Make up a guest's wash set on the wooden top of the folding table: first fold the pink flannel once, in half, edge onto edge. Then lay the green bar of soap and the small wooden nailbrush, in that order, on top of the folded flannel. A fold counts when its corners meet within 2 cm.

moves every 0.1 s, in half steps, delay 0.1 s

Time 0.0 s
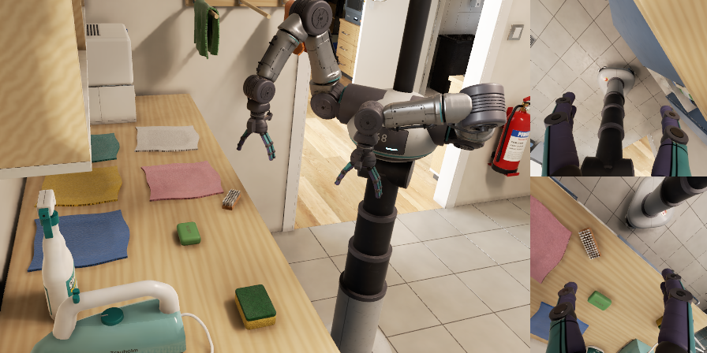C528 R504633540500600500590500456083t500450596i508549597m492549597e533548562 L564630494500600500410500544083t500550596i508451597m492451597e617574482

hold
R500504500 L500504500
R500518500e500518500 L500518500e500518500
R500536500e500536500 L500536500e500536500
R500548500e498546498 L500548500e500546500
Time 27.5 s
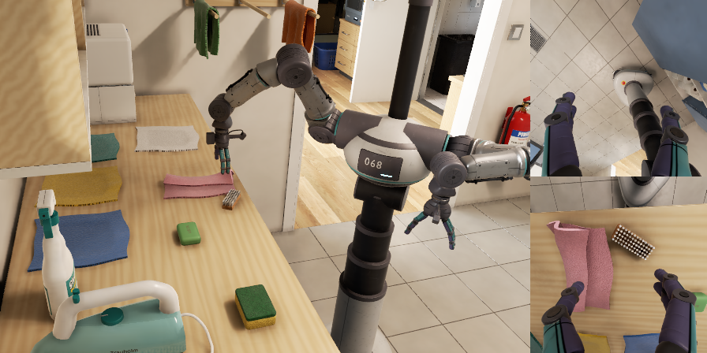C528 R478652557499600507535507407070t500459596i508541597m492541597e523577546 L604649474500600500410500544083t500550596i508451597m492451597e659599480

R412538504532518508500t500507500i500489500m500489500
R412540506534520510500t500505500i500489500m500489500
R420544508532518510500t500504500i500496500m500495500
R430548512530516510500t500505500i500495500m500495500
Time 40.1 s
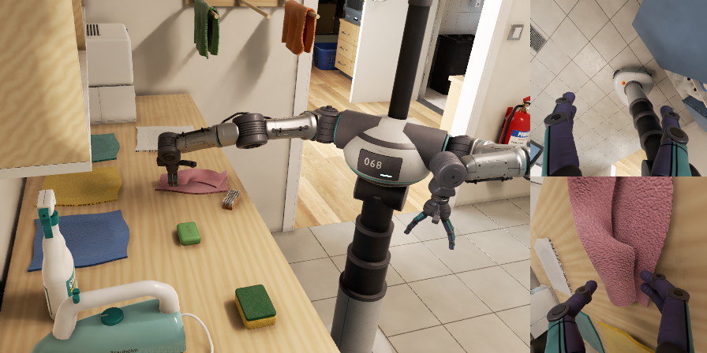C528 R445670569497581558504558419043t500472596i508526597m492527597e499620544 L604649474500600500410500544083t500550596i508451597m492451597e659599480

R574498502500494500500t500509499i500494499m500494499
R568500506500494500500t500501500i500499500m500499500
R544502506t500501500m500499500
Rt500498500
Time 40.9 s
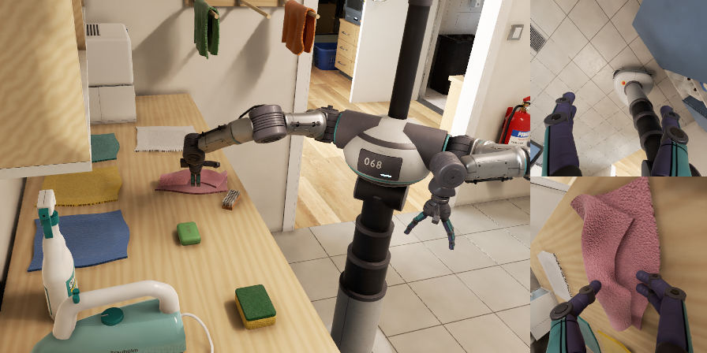C528 R460670569494582557508557419036t500476596i508523597m492523597e510609531 L604649474500600500410500544083t500550596i508451597m492451597e659599480

R496506504464502498500t500501500i500499500m500499500
R496506504458504496500t500508499i500494499m500494499
R496506504454504496500t500497501i500501501m500501501
R496508504454504496500i500501500
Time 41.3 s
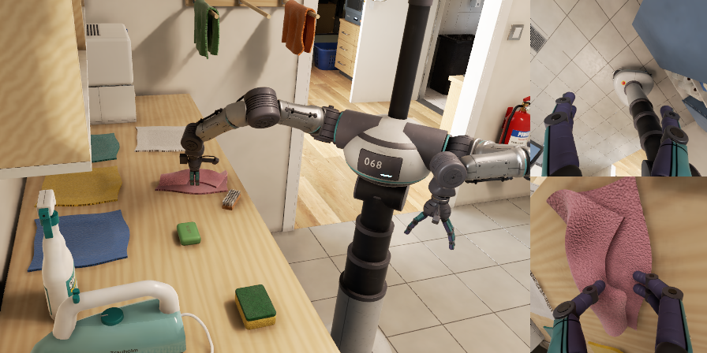C528 R459671569497594533507534406026t500482595i508519596m492519596e506602539 L604649474500600500410500544083t500550596i508451597m492451597e659599480

R496508506456502496500e478480568
R496508504460502498500
R498510504472502498500i500501500
R498514502482502498500
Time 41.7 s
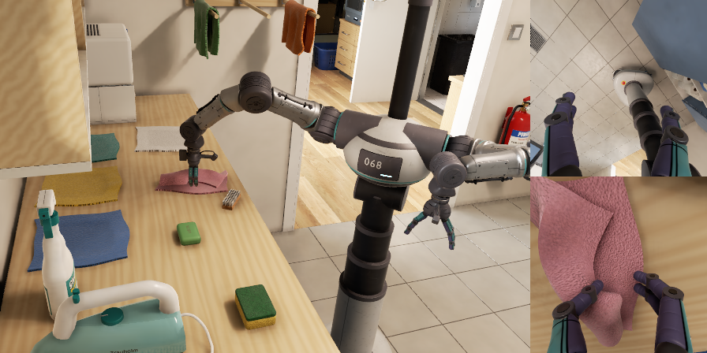C528 R459673570500600503505503400031t500478596i508521597m492521597e502597554 L604649474500600500410500544083t500550596i508451597m492451597e659599480

R498518502
R498522502
R500526502
R500524502
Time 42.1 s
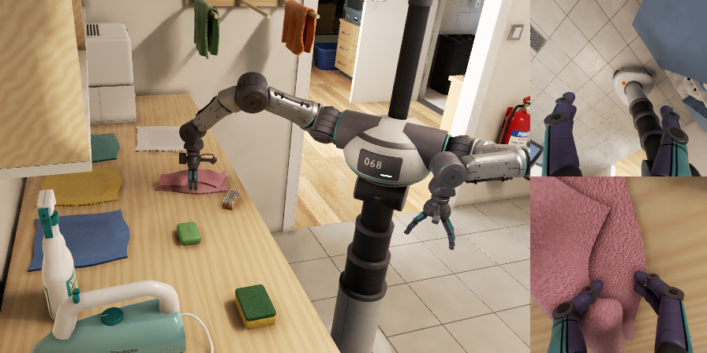C528 R458677570500600498505498400031t500478596i508521597m492521597e499599558 L604649474500600500410500544083t500550596i508451597m492451597e659599480

R500516502
hold
hold
Rt500501501i500499500m500498500
Rt500504500i500495500m500495500
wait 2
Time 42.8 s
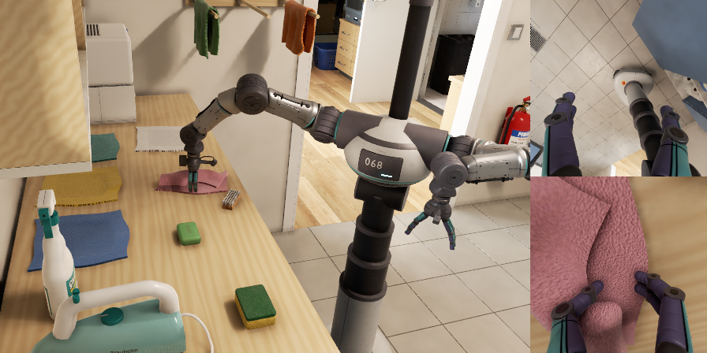C528 R458679570500600498505498400031t500479595i508521596m492521596e499600559 L605649474500600500410500544083t500550596i508451597m492451597e659599480

Rt500499501
Ri500496501m500496501
hold
Ri500495500m500495500
Ri500495500m500495500
Ri500494500m500495500
Rm500495500
Ri500495500m500495500
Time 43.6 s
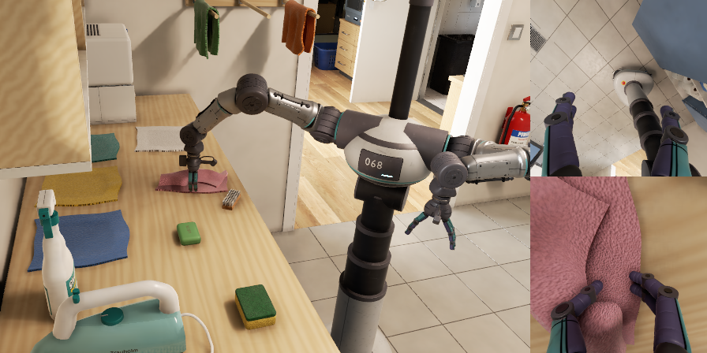C528 R458678570500600498505498400027t500478596i508515597m492516597e499600559 L605649474500600500410500544083t500550596i508451597m492451597e659599480

Ri500495500m500495500
Ri500495500
Ri500495500m500495500
Ri500495500
Ri500495500m500495500
Ri500495500
Ri500499500m500495500
Rt500508499i500493498m500494498
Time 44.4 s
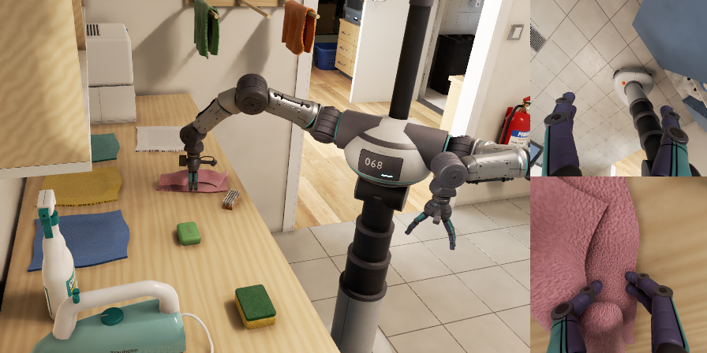C528 R458678570500600498505498400023t500477596i508512597m492511597e499600559 L605649474500600500410500544083t500550596i508451597m492451597e659599480

Rt500523491i500483492m500484492
Rt500534481i500474485m500475485
Rt500534478i500474483m500476484
Rt500525483i500476485m500485490
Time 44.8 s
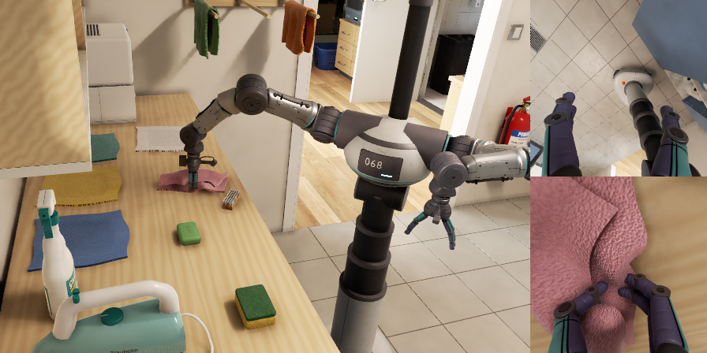C528 R458679570500600498505498400002t500489592i508505594m492499591e499600559 L604649474500600500410500544083t500550596i508451597m492451597e659599480

Rt500521486m500490495
hold
Ri500476486m500491495
Rt500521484i500475485m500490493
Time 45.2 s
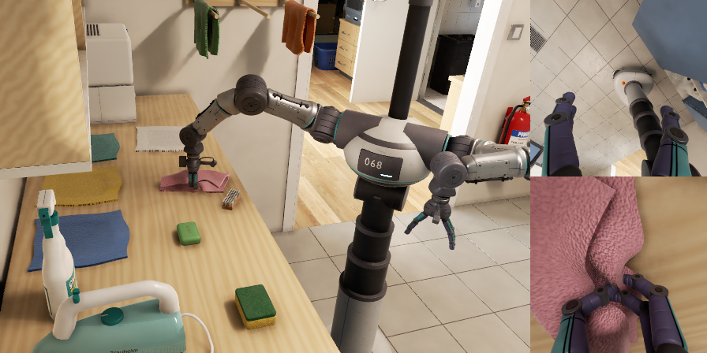C528 R458679570500600498505498400000t500494591i508505594m492492589e499600559 L604649474500600500410500544083t500550596i508451597m492451597e659599480

R500504500
R500496500t500522483i500474484m500490492
R500484502
R502472506t500522483i500473483
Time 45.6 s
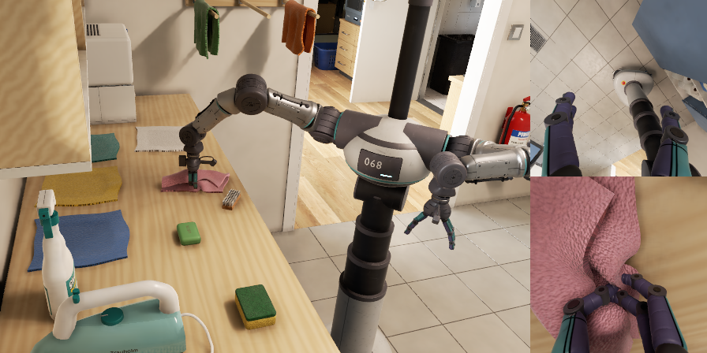C528 R458678570501600498505498400000t500495591i508504595m492489588e499600559 L604649474500600500410500544083t500550596i508451597m492451597e659599480

R502466508t500521484i500474483m500493495
R500462510t500520485i500475484m500495496
R498462512t500519486i500476485m500496497
R498476508t500517488i500477487m500497498
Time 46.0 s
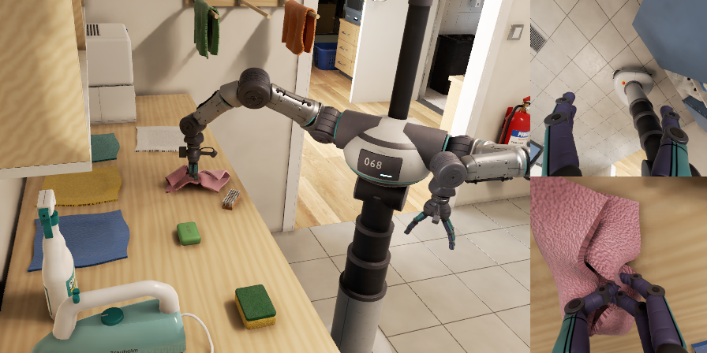C528 R458672572500600498505498400000t500495592i508504596m492488588e501596559 L604649474500600500410500544083t500550596i508451597m492451597e659599480

R500490504t500515491i500479489m500499500
Rt500514492i500480490
R500500500t500513493i500482491m500501501
Rt500510495i500483492m500502502
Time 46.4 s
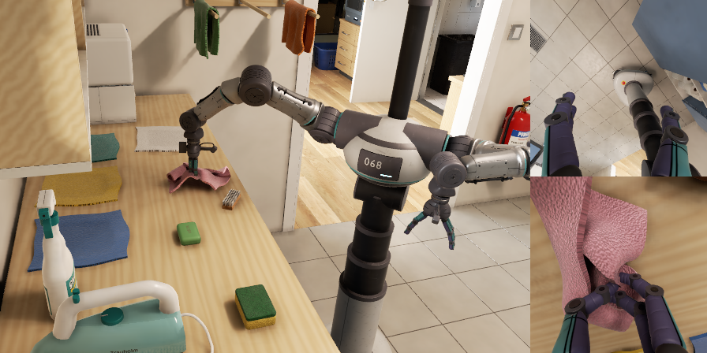C528 R458669573500600498505498400000t500494593i508504596m492488589e501594560 L604649474500600500410500544083t500550596i508451597m492451597e659599480

Rt500507497i500486494m500505503
Rt500504498i500488495m500506504
Rt500501500i500490497m500508505
Rt500499501i500491498m500509506
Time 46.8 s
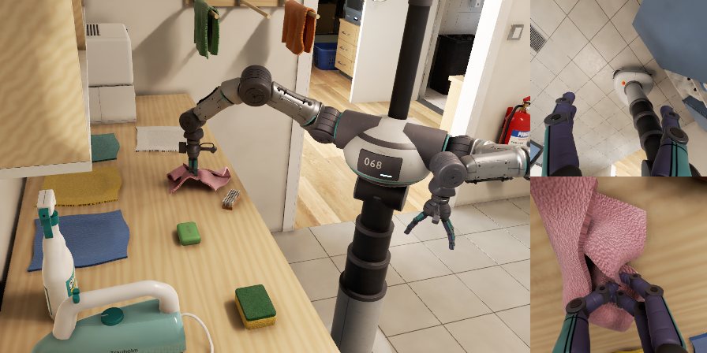C528 R458669573500600498505498400000t500494593i508505597m492488589e501594560 L604649474500600500410500544083t500550596i508451597m492451597e659599480

Rt500498501i500492498m500509506
hold
hold
Ri500494498
Rt500499501m500507504
Ri500495498
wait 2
R500476508
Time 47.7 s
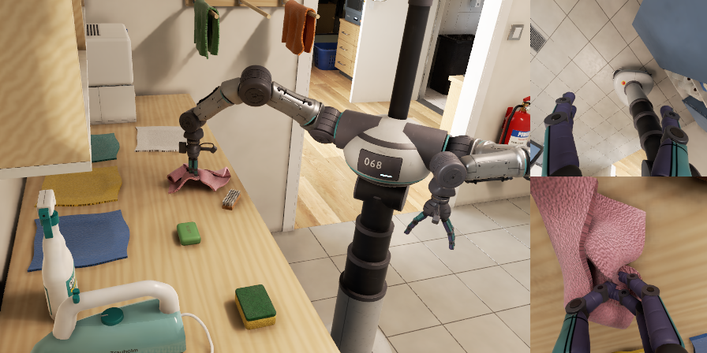C528 R458669573500600498505498400000t500492595i508503598m492492592e501594560 L604649474500600500410500544083t500550596i508451597m492451597e659599480

R500454516
R500444520
R500442520
R500442522
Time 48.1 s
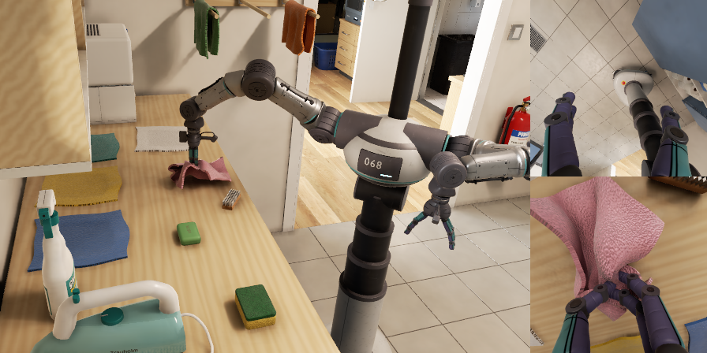C528 R458660576500600498505498400000t500492595i508504598m492492593e503591561 L604649474500600500410500544083t500550596i508451597m492451597e659599480

R500444524e512482506
R498444528e510486508
R498444528
R498448528
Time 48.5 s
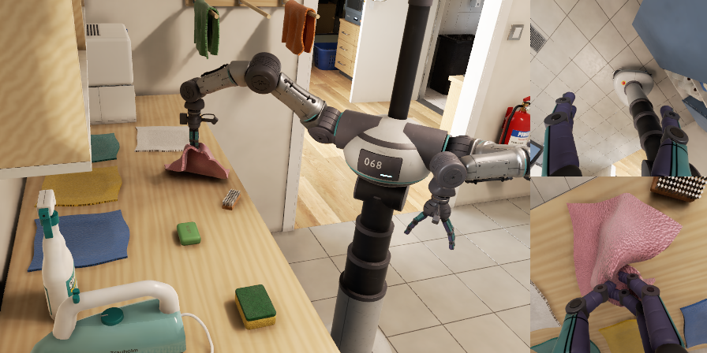C528 R458648581500600498505498400000t500492595i508504598m492492593e506586563 L604649474500600500410500544083t500550596i508451597m492451597e659599480

R498454526
R500472516
hold
hold
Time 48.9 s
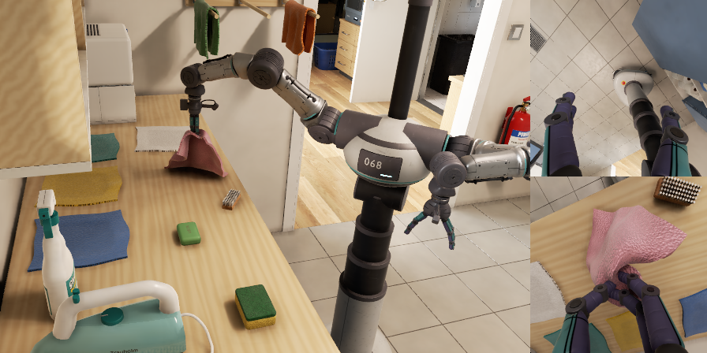C528 R458640586500600498505498400000t500492595i508504598m492492593e508584566 L604649474500600500410500544083t500550596i508451597m492451597e659599480

hold
hold
hold
hold
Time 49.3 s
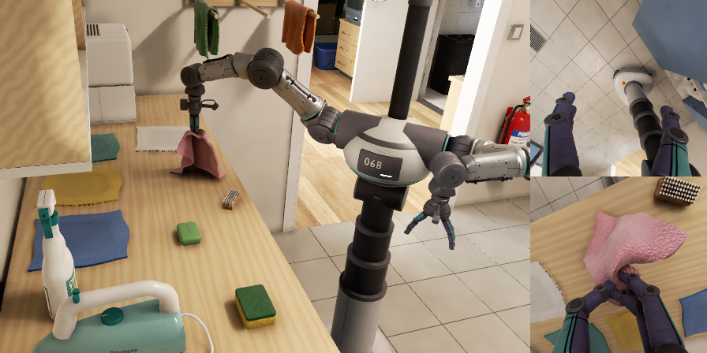C528 R458640585500600498505498400000t500492595i508504598m492492593e508584566 L604649474500600500410500544083t500550596i508451597m492451597e659599480

hold
hold
hold
hold
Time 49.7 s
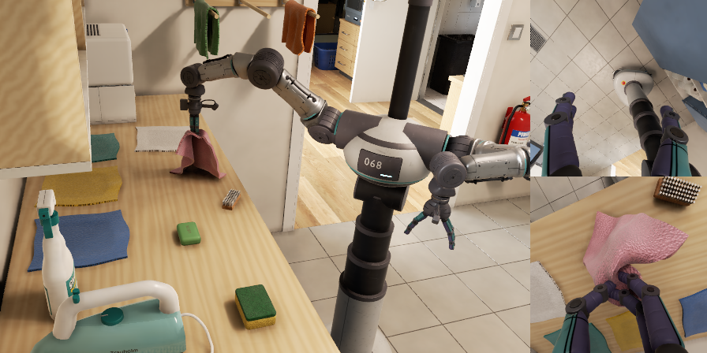C528 R458640585500600498505498400000t500492595i508504598m492492593e508584566 L604649474500600500410500544083t500550596i508451597m492451597e659599480

hold
hold
hold
hold
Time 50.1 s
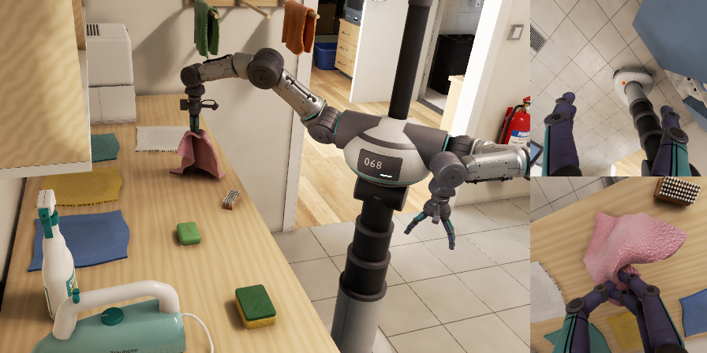C528 R458640585500600498505498400000t500492595i508504598m492492593e508584566 L604649474500600500410500544083t500550596i508451597m492451597e659599480

hold
hold
hold
hold
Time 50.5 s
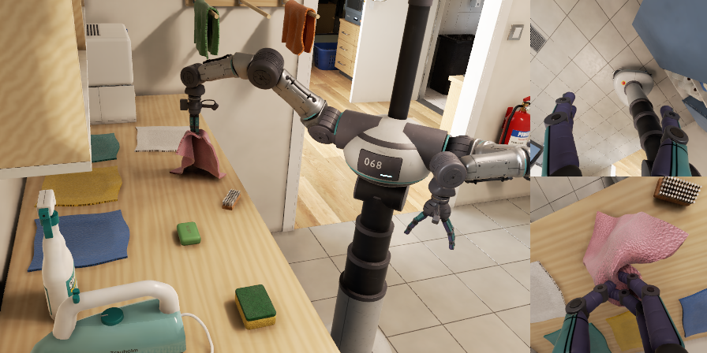C528 R458640585500600498505498400000t500492595i508504598m492492593e508584566 L604649474500600500410500544083t500550596i508451597m492451597e659599480

hold
hold
hold
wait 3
R490484498496510500500
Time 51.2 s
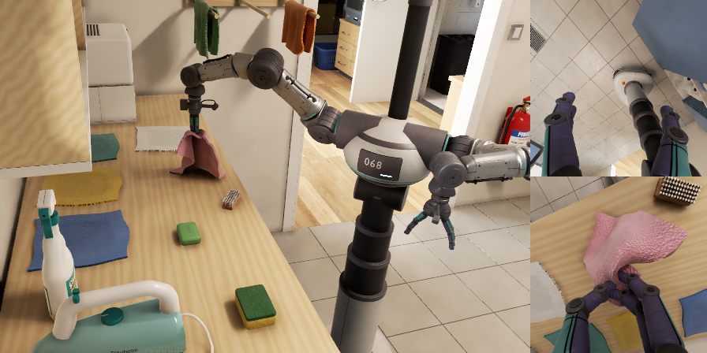C528 R458640585500600498505498400000t500492595i508504598m492492593e508584566 L604649474500600500410500544083t500550596i508451597m492451597e659599480

R478468498492520502500
R468456496488530502500
R464450494486536502500
R462454492486538502500
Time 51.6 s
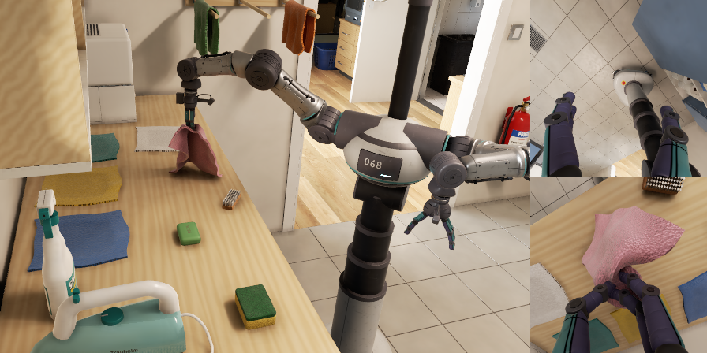C528 R453635585499600493492493401000t500492595i508504598m492492593e506586569 L604649474500600500410500544083t500550596i508451597m492451597e659599480

R462464492486536504500
R468476494486536506500
R476486494488536510500
R478492492488538512500
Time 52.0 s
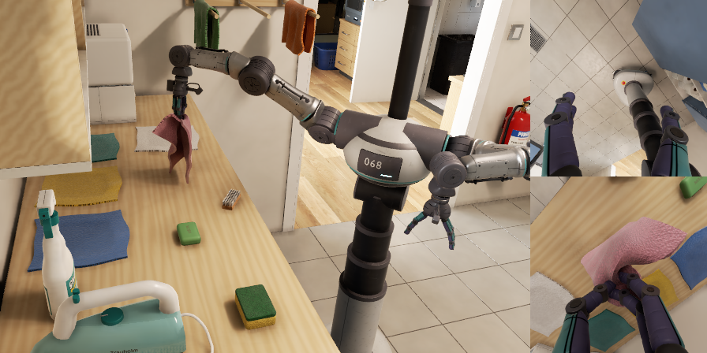C528 R446627583493598484466483408000t500492595i508503598m492492593e502592575 L604649474500600500410500544083t500550596i508451597m492451597e659599480

R478492492488538512500
R478496492488536510500
R476498492488536510500
R476498492490536510500m500506504
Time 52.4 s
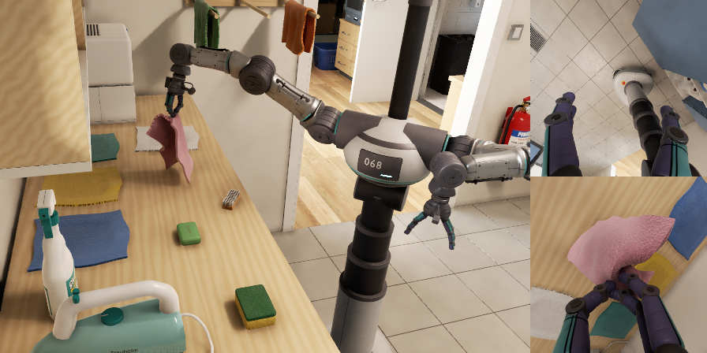C528 R441626581480596479444471422000t500492595i508503598m492492593e502591575 L604649474500600500410500544083t500550596i508451597m492451597e659599480

R476496492490536510500
R476496492488538512500
R476498492488538512500
R478498492488536510500e500500480
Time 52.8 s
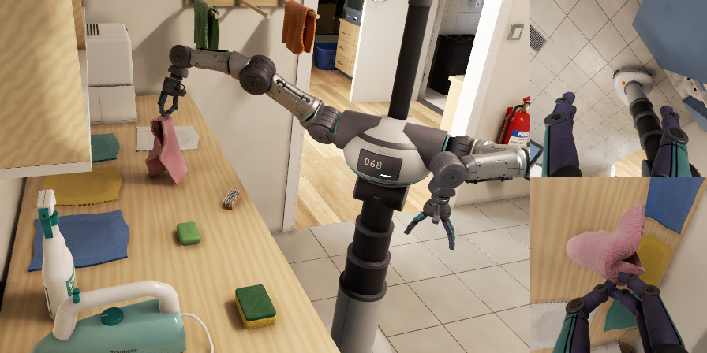C528 R435625580467592479428461442000t500492595i508503598m492493593e503591573 L604649474500600500410500544083t500550596i508451597m492451597e659599480

R478498492490534510500
R480498492492528508500
R486498494494520506500
R494498498496512504500
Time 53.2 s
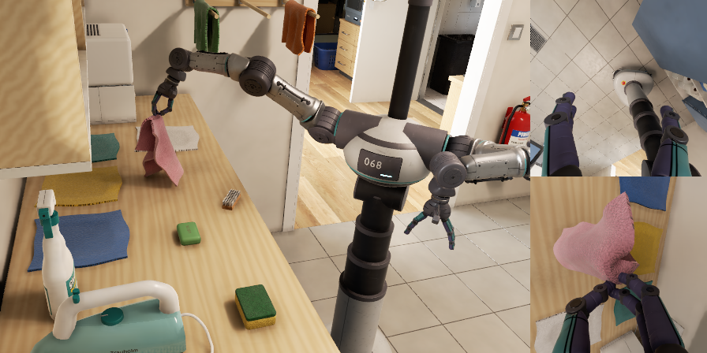C528 R430625578456588482420452464000t500491596i508503598m492493594e502591569 L604649474500600500410500544083t500550596i508451597m492451597e659599480

hold
hold
hold
R500500500
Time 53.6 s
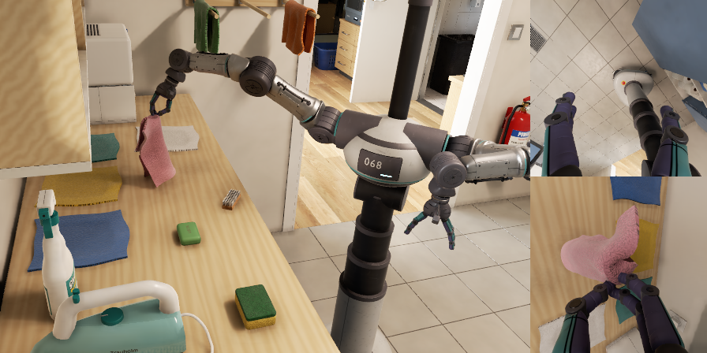C528 R430625578453587483419450470000t500491596i508502598m492493594e503590569 L604649474500600500410500544083t500550596i508451597m492451597e659599480

hold
hold
hold
hold
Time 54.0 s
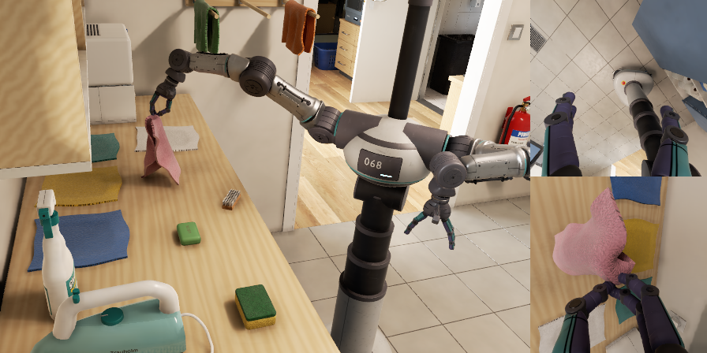C528 R429625578453587482419450469000t500491596i508502598m492494595e503590569 L604649474500600500410500544083t500550596i508451597m492451597e659599480

Ri500496499
hold
hold
hold
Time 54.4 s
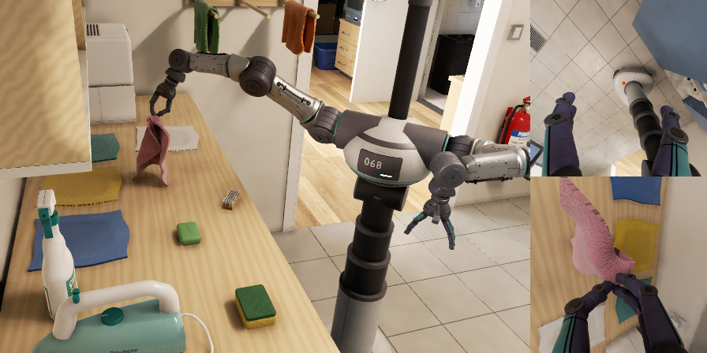C528 R429625578453587482419450469000t500490596i508501598m492498596e503590569 L604649474500600500410500544083t500550596i508451597m492451597e659599480

hold
hold
hold
hold
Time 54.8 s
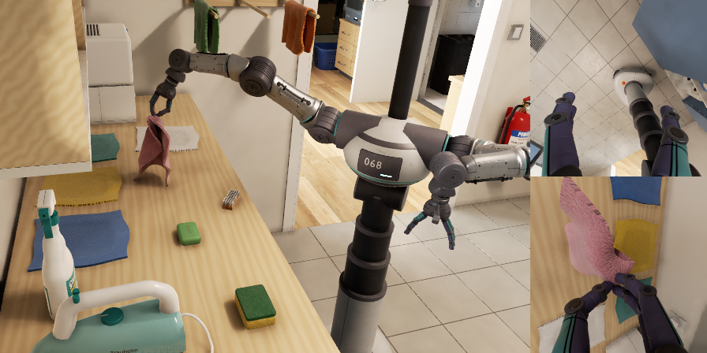C528 R429625578453587482419450469000t500490596i508500598m492498596e503590569 L604649474500600500410500544083t500550596i508451597m492451597e659599480

hold
hold
hold
hold
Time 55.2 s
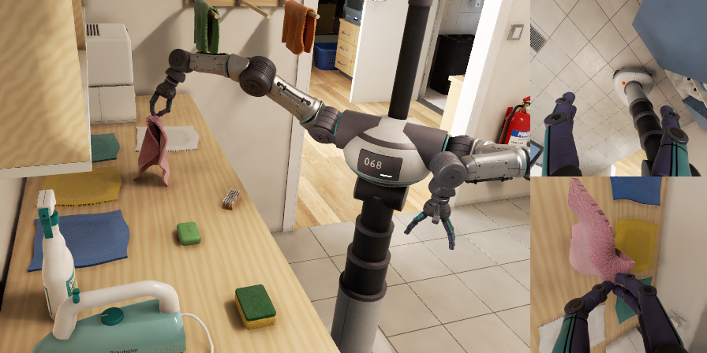C528 R429625578453587482419450469000t500490596i508500598m492498596e503590569 L604649474500600500410500544083t500550596i508451597m492451597e659599480

hold
hold
hold
hold
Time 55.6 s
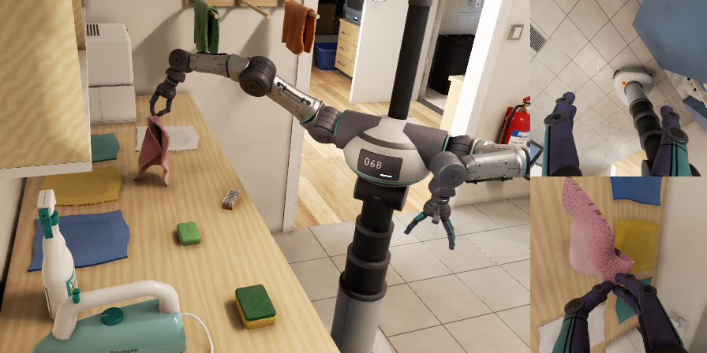C528 R429625578453587482419450469000t500490596i508500598m492498596e503590569 L604649474500600500410500544083t500550596i508451597m492451597e659599480

hold
hold
hold
hold
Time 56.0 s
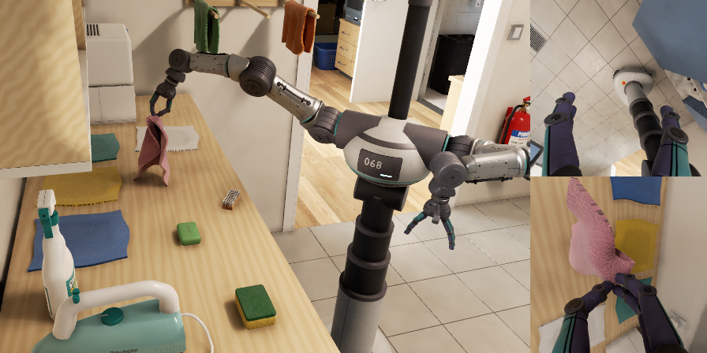C528 R429625578453587482419450469000t500490596i508500598m492498596e503590569 L604649474500600500410500544083t500550596i508451597m492451597e659599480

hold
hold
R502502502
R514518510500502500500
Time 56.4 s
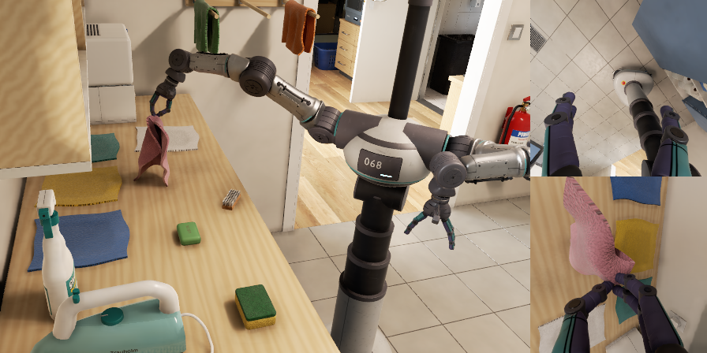C528 R430625578453587483419450469000t500490596i508500598m492498596e503590569 L604649474500600500410500544083t500550596i508451597m492451597e659599480

R528534518500506500500
R542538522
R552536526
R560534528500502498500
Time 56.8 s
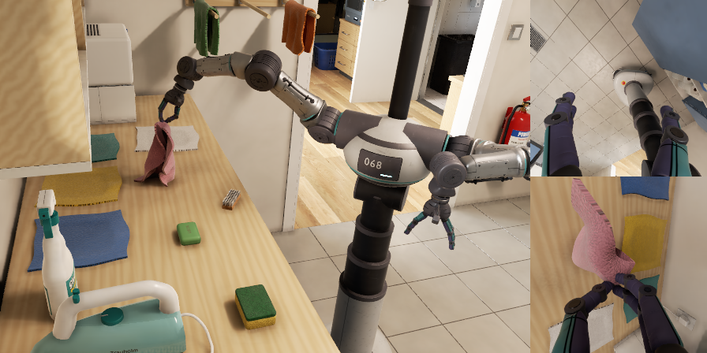C528 R436631581453587484418450472000t500490596i508500598m492498596e506586567 L604649474500600500410500544083t500550596i508451597m492451597e659599480

R562532528
R562534528e524476502
R562538528e516486494
R560542526e510492492
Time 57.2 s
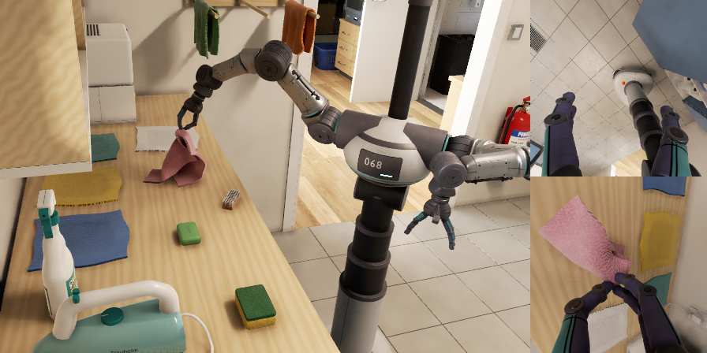C528 R447638586453587484418450472000t500490596i508500598m492498596e512579568 L604649474500600500410500544083t500550596i508451597m492451597e659599480

R558542524e504496496
R556544524e498502496
R554546524e492506498
R550542522e490510500
